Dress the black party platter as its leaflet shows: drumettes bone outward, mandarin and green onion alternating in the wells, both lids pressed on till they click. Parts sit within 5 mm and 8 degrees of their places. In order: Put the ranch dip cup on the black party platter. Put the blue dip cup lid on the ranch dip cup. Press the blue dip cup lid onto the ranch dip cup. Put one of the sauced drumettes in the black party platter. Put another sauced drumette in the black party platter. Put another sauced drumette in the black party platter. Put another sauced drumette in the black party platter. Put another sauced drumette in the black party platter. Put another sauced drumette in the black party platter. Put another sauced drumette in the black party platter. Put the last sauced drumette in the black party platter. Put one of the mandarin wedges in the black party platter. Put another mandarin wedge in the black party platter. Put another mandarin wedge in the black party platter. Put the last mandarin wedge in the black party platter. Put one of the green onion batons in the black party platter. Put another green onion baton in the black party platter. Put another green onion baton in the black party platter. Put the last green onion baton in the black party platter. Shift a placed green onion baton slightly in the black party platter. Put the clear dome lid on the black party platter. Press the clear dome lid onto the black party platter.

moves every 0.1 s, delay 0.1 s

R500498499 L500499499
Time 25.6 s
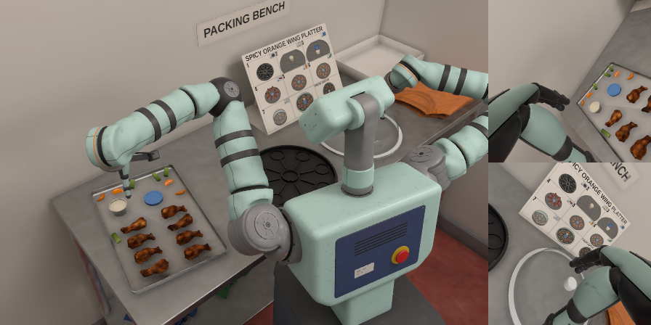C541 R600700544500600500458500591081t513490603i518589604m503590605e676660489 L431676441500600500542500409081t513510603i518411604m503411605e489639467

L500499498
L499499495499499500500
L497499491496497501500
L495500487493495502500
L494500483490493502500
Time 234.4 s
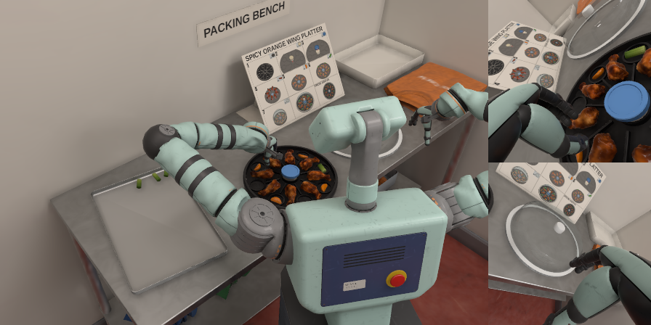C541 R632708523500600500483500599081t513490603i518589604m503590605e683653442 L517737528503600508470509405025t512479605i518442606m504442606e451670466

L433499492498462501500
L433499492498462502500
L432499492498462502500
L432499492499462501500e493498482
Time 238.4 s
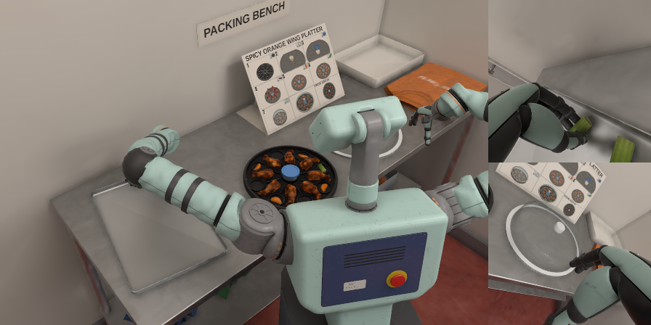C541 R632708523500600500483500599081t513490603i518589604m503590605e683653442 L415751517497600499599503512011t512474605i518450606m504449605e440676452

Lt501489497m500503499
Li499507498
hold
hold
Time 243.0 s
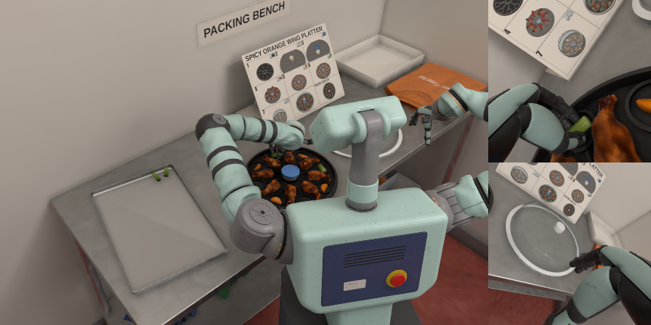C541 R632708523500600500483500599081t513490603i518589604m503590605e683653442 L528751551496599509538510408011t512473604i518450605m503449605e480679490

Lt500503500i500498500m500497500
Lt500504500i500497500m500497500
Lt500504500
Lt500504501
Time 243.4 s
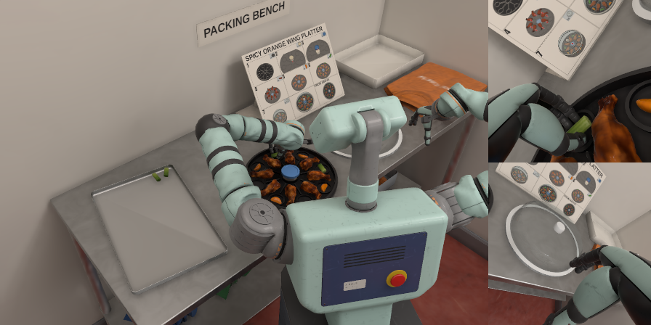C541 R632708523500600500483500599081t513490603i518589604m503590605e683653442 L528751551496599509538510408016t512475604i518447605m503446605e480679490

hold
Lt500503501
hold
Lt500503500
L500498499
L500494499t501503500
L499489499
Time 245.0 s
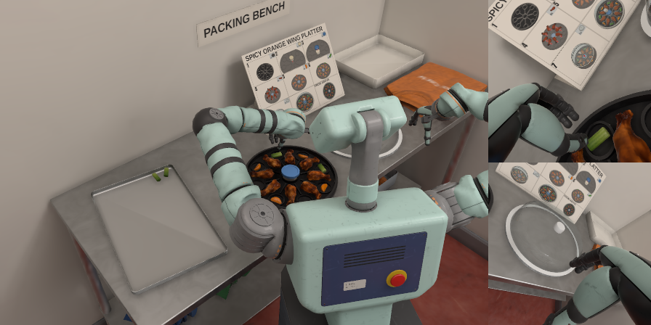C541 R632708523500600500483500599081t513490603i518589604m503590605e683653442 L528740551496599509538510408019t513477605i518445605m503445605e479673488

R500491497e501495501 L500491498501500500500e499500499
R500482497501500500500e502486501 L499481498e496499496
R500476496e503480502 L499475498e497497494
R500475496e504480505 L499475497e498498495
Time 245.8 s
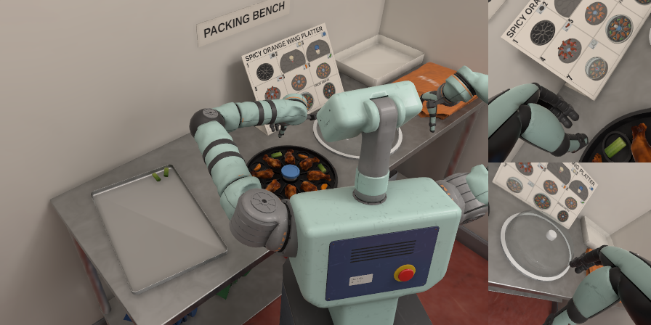C541 R633695522500600500483500599081t513490603i518589604m503590605e684642443 L528727551495599510538511408019t513477605i518445605m503445605e477671485

R499500500 L498501500500500500500
hold
hold
L493497495500497500500
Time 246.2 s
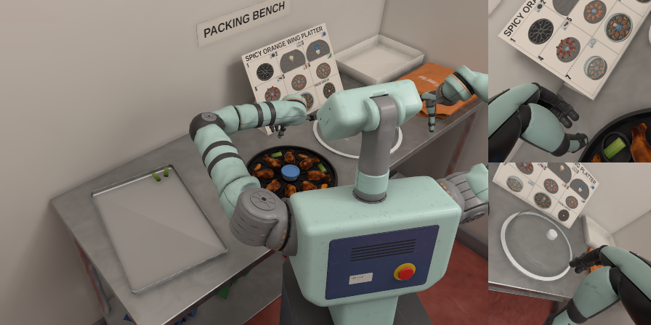C541 R632696523500600499483501599081t513490603i518589604m503590605e684641444 L528728552495599510538511408019t513477605i518445605m503445605e477675485

L484497493500492499500t500503500i500497500m500497500
L469498491500484499500
L455499488499477500500
L445498484499472500500
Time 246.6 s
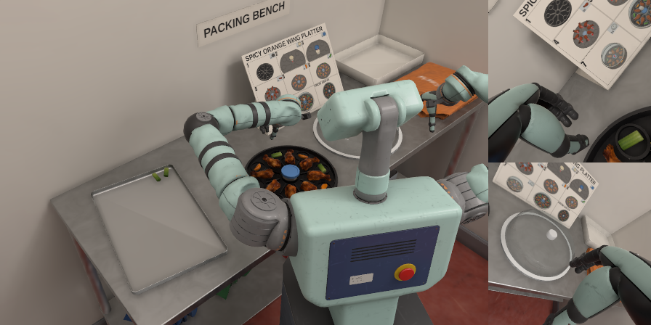C541 R632695523500600500483500599081t513490603i518589604m503590605e684641443 L518728549495599509554510416024t513479605i518442605m503443605e473673483

L438498482499468499500
L435498482499467499500
L434498482499466499500
L434498482499466499500
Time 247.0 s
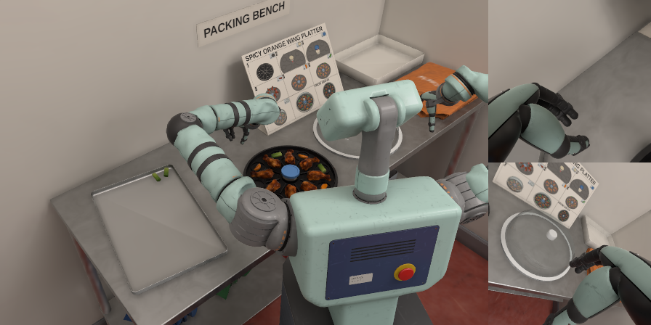C541 R632695523500600500483500599081t513490603i518589604m503590605e684641443 L495728543494600505583508445025t513479605i518442606m503442605e464669476

L434499481499466500500
L434502481499466500500
L434505482499466499500
L434512482500466499500
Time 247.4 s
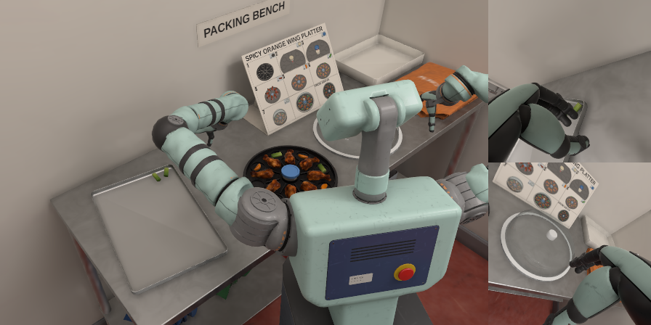C541 R632695523500600500483500599081t513490603i518589604m503590605e684641443 L462729534494600500600506499025t513480605i518442606m503442605e456666470

L435518482500467499500
L441519483500470500500
L450517485501474500500
L465512489501481500500
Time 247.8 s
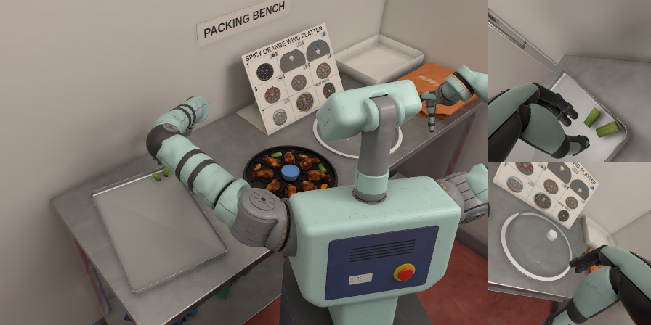C541 R632695523500600500483500599081t513490603i518589604m503590605e684641443 L435737527497600498589504545025t513480605i518442606m503442605e453671467

L480507493501489500500
L491503496500495501500
L498499498500499501500
L500498499
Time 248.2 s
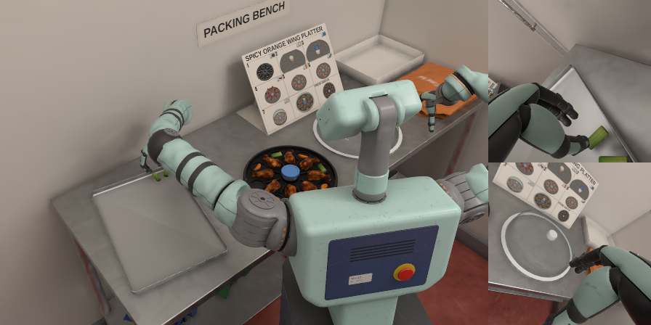C541 R632695523500600500483500599081t513490603i518589604m503590605e684641443 L427740525497600498581504558025t513480605i518442606m503442605e453675468

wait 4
L501498499
hold
hold
hold
L500507498
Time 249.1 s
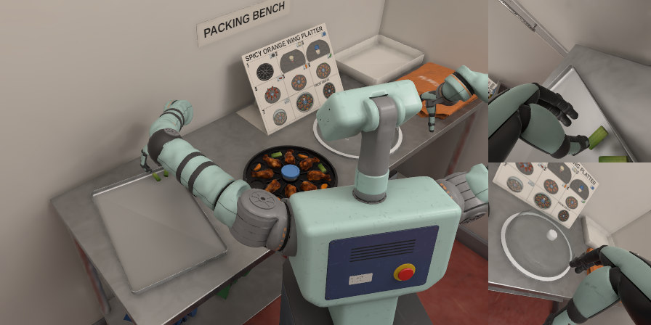C541 R632695523500600500483500599081t513490603i518589604m503590605e684641443 L427740525497600498582504558025t513480605i518442606m503442605e453675468

L500515498
L500518499500499500500
L501518499
L500514499
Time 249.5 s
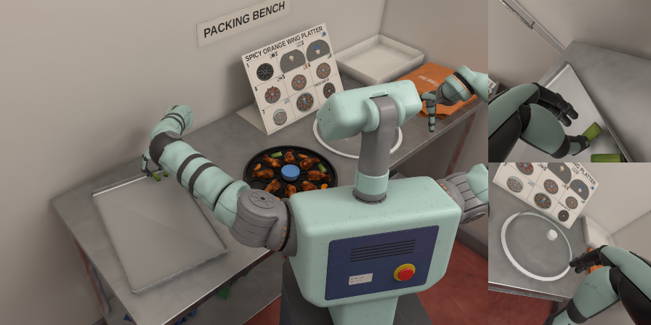C541 R632695523500600500483500599081t513490603i518589604m503590605e684641443 L427746525497600498581504558025t513480605i518442606m503442605e453678469

L500509499t500496500i500504500m500503500
Lt500494500i500506500m500505500
Li500506500m500505500
L501498499t500495500i500506500m500505500
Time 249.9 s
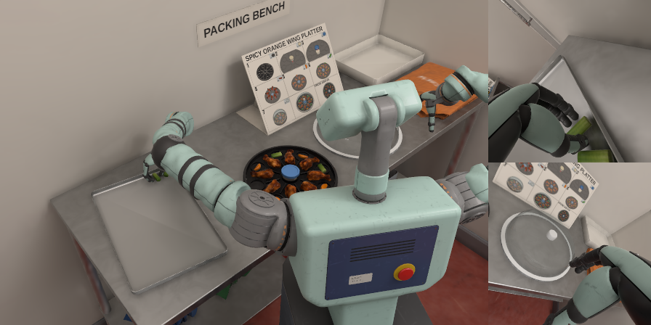C541 R632695523500600500483500599081t513490603i518589604m503590605e684641443 L427751525497600498581504558022t513478605i518444606m503443605e454681470

Lt500496500i500505500m500505500
Lt500498499i500503499m500501499
Lt500494498i500504498m500501499
Lt501490497i499506498m500502499
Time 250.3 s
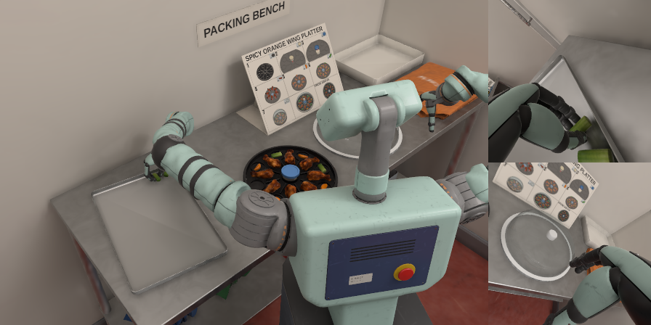C541 R632695523500600500483500599081t513490603i518589604m503590605e684641443 L428751525497600498581504558011t513473605i518450606m503449605e454681470

Lt501489497i499506498
Li499507498m500503499
Lm500504499
hold
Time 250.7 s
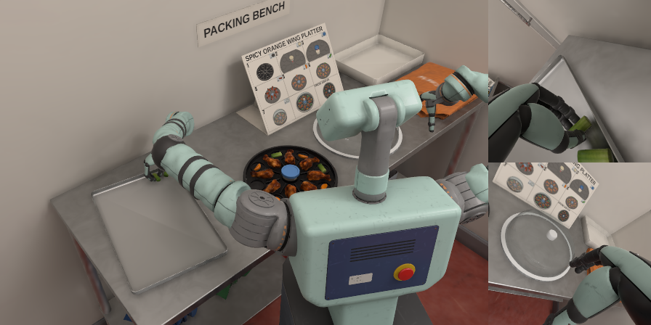C541 R632695523500600500483500599081t513490603i518589604m503590605e684641443 L428751525497600498581504558009t513472604i517450605m503449605e454681470

Lt501490497
hold
L500493498
L501486498500502500500
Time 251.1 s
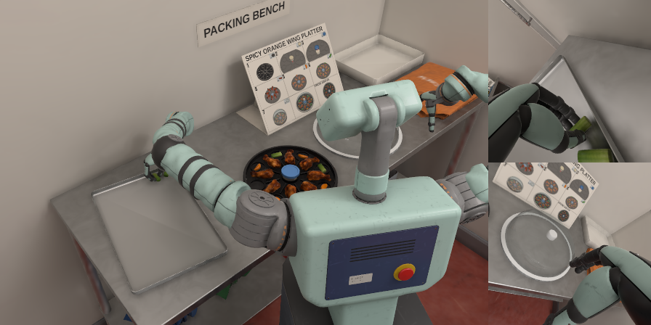C541 R632695523500600500483500599081t513490603i518589604m503590605e684641443 L428751525497600498581504558009t513472604i517450605m503450605e454681470

L506477498500507500500
L512470496500513500500
L519471494500523500500
L526478492500532500500
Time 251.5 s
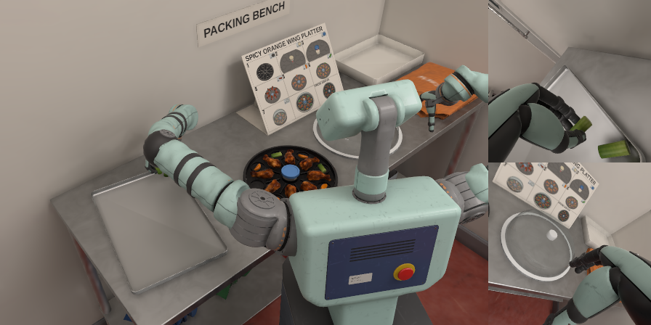C541 R632695523500600500483500599081t513490603i518589604m503590605e684641443 L430742524496600498587504549009t513472604i517450605m503450605e451674466

L532487491500538500500
L535495491499541500500
L535499491499542500500e487495476
L535499491500543500500
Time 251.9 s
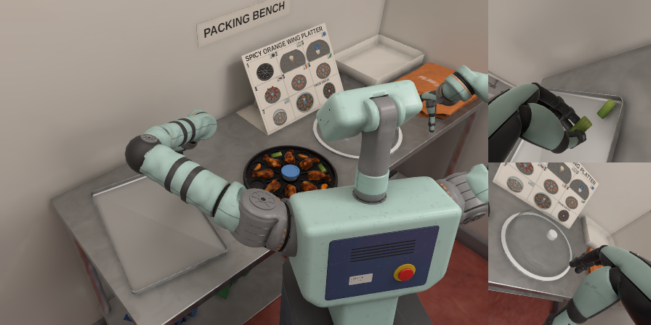C541 R632695523500600500483500599081t513490603i518589604m503590605e684641443 L445736520495600501599505488009t513472604i517450605m503450605e443668454

L536499490500543500500
L536499490500543500500
L536500490500544500500
L535500491500544500500
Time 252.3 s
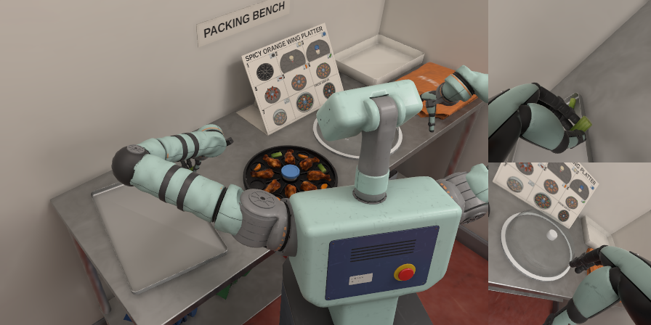C541 R632695523500600500483500599081t513490603i518589604m503590605e684641444 L461736517495600504571506430009t513472604i517450605m503450605e438667443

L535499491501543499500
L535499490501543499500
L536499490500544499500e497496487
L536499491500544499500e500495495
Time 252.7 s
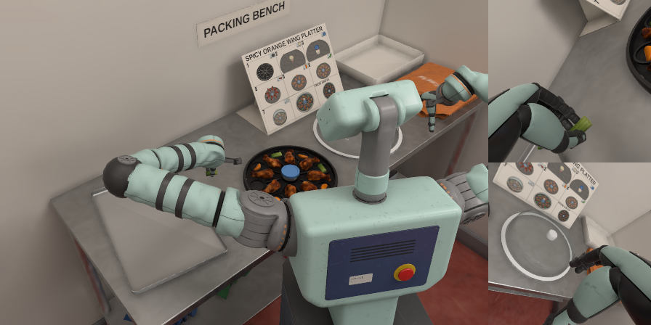C541 R632695523500600500483500599081t513490603i518589604m503590605e684641444 L477736513498600506513506401009t513472604i517450605m503450605e435668434

L535499492501544499500
L535500491500544498500
L535499491500543498500
L535498492501543499500
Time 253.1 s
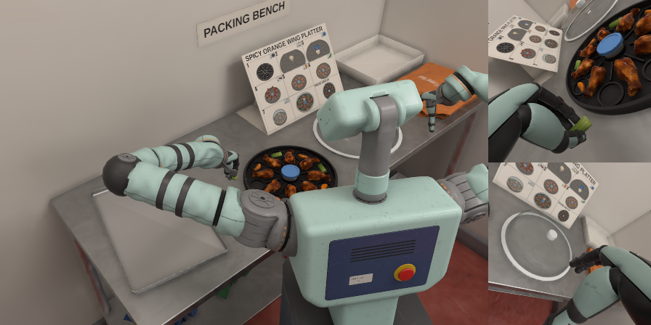C541 R632695523500600500483500599081t513490603i518589604m503590605e684641444 L490737509502600506457506410009t513472604i517450605m503450605e435666434

L535499493501543499500
L536499493500543498500
L536499492500544498500
L537499491500544498500
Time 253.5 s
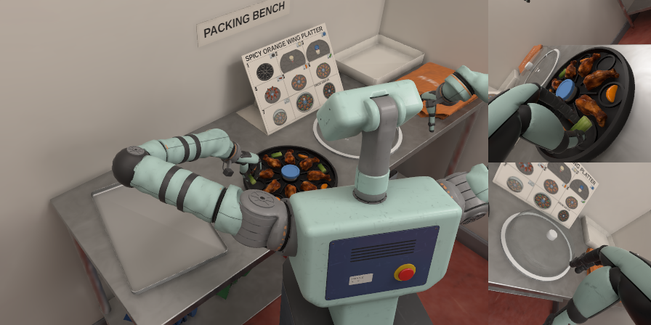C541 R632695523500600500483500599081t513490603i518589604m503590605e684641444 L508736505507600503408507462009t513472604i517450605m503450605e438669443

L537499492499543498500e520517541
L536498492499543499500e527514544
L536498492500543499500e533513545
L536499491500543499500e538513544
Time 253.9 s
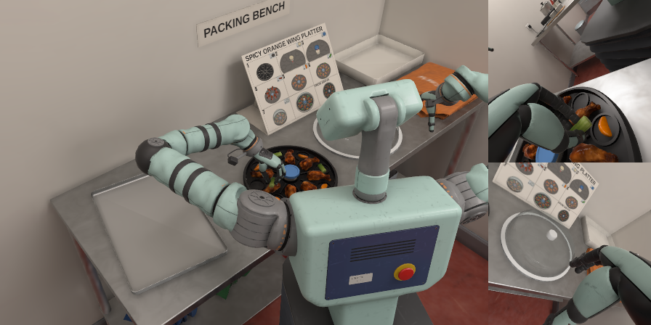C541 R632695523500600500484500599081t513490603i518589604m503590605e684641444 L524736502509600497404509528009t513472604i517450605m503450605e446676461

L536499491500542500500e545510543
L535499491500541500500e550506539
L532503491500538500500
L527506493500532500500e544517524
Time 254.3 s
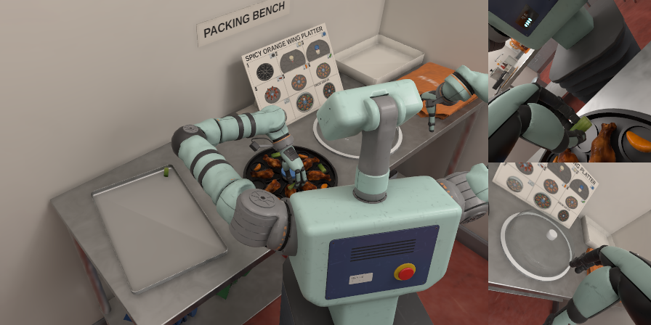C541 R632695523500600500484500599081t513490603i518589604m503590605e684641444 L539737498506599492440510580009t513472604i517450605m503450605e465680479

L518507495500523500500e532521515
L510505496500514500500e520516508
L504502497500506500500
Lt500490497i500507498m501503498
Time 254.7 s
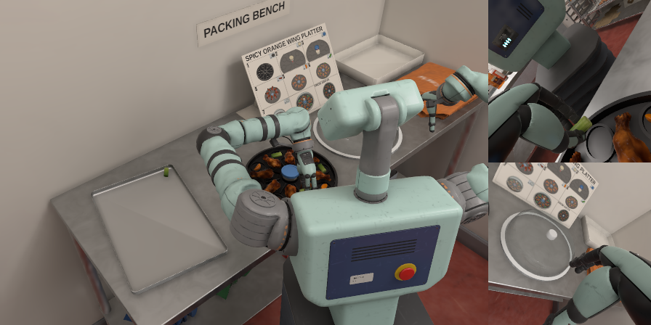C541 R633695523500600500483500599081t513490603i518589604m503590605e684641444 L547740496503599489468511594009t513472604i517450605m503450605e480687486

hold
hold
hold
hold
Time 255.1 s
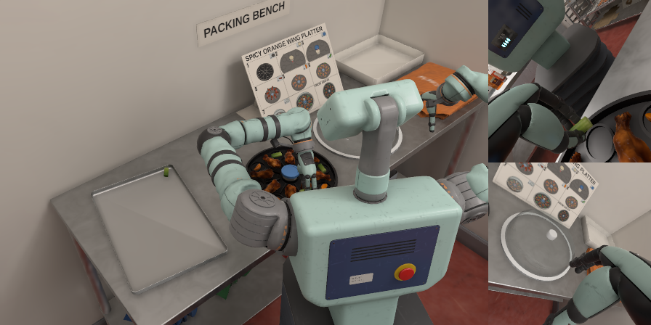C541 R632695523500600500483500599081t513490603i518589604m503590605e684641444 L547740496503599490468511594009t512472604i518451605m504450605e480687486

L498499499
Lt501496499i500503499m500501500
Lt500506502i500496501m500499502
Lt500504502i500498501m500497502
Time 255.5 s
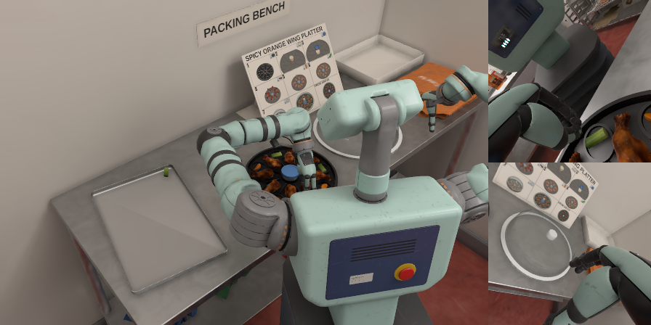C541 R632695523500600500483500599081t513490603i518589604m503590605e684641444 L547740496503599490468511594000t512464602i517456604m504453603e480688486

Lt500505502i500496501m500499501
hold
L499499499t500508500i500492500m500495500
L499500499t500508500m500493500
L499504498500498500500i500494500
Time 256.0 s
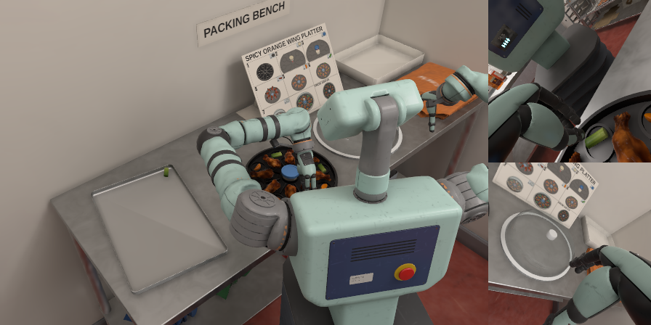C541 R632695523500600500483500599081t513490603i518589604m503590605e684641444 L547740496503599490468511594007t512470604i518451605m504450605e480688486

L499510496499495500500
L499514496499494500500
L499516497499495500500
L499514498
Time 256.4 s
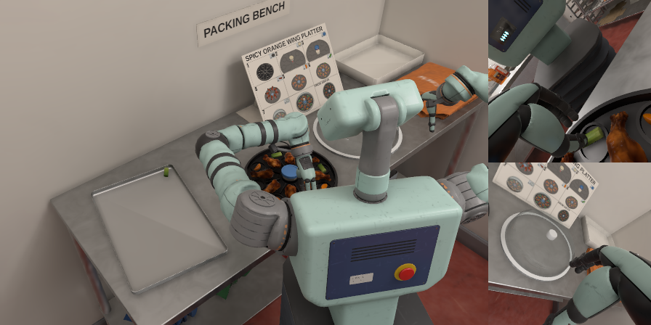C541 R632695523500600500483500599081t513490603i518589604m503590605e684641444 L547743496504599489463512592019t512477604i518445605m504444605e479691485

L500510499500499500500
L500505499
R500498498 L499502499
L498500501
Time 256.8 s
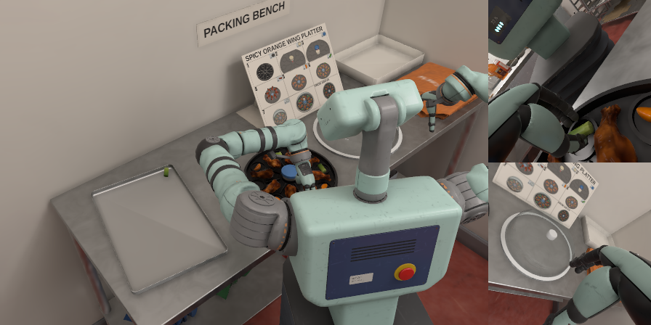C541 R632695523500600500483500599081t513490603i518589604m503590605e684641444 L547750495504599488460513591020t512477604i518445605m504444605e479695485

L498498502
L498498502
L499499502
hold
